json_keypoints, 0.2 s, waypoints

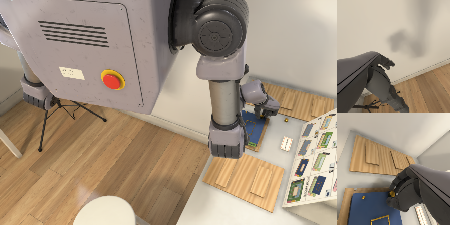R 423 -405 783, -1 0 -100, 69 -72 -1, 19, tips 15 30 124, 22 64 125, 5 64 125, -11 41 65, -27 38 59. L 487 386 893, 0 0 -100, -100 0 0, 96, tips 15 12 123, 26 -105 124, 5 -106 125, -16 -106 122, -40 -102 103. Base. Camera -405 -270 1619, 65 23 -73, 29 -96 -5
{"right": {"points": [424.4, -405.1, 903.4, 409.4, -390.7, 783.5, 436.8, -419.1, 783.2], "thumb": [15.2, 29.8, 124.0], "index": [22.0, 64.4, 125.2], "middle": [5.0, 64.1, 125.2], "ring": [-11.4, 40.7, 65.0], "little": [-27.1, 37.8, 58.9]}, "left": {"points": [486.5, 386.3, 1012.6, 428.7, 386.0, 892.6, 544.7, 386.0, 892.7], "thumb": [15.0, 12.0, 123.1], "index": [25.9, -105.4, 124.4], "middle": [5.0, -106.2, 125.3], "ring": [-16.1, -106.3, 121.7], "little": [-39.7, -102.0, 103.2]}, "base": [0.0, 0.0, 0.000]}

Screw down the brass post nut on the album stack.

{"right": {"points": [423.3, -406.6, 903.4, 404.4, -399.4, 783.5, 441.2, -413.0, 783.3], "thumb": [15.3, 29.6, 124.0], "index": [21.8, 64.0, 125.4], "middle": [5.0, 64.4, 125.2], "ring": [-11.6, 40.7, 65.3], "little": [-27.3, 37.8, 58.6]}, "left": {"points": [486.8, 386.1, 1012.7, 429.0, 385.9, 892.6, 545.0, 385.9, 892.8]}, "base": [0.2, 0.0, 0.000]}
